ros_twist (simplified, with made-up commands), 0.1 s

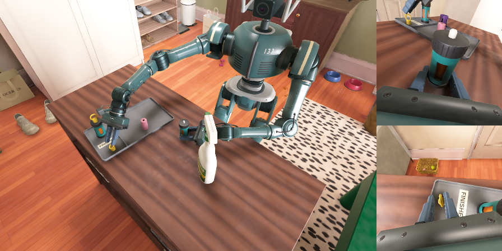R 721 -417 64, 65 2 -76, 5 -100 1, 22. L 497 -169 15, 17 -91 -37, -98 -17 -1, 46. Base. Camera 1061 153 800, -59 -31 -75, -47 88 0

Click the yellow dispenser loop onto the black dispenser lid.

right_twist: {linear: {x: 0.019, y: -0.002, z: -0.073}, angular: {x: 0.00, y: 0.00, z: 0.00}}
right_gripper: {position: 0.016}
left_twist: {linear: {x: 0.000, y: 0.000, z: 0.000}, angular: {x: 0.00, y: 0.00, z: 0.00}}
left_gripper: {position: 0.037}
cmd_vel: {linear: {x: 0.000, y: 0.000}, angular: {z: 0.00}}
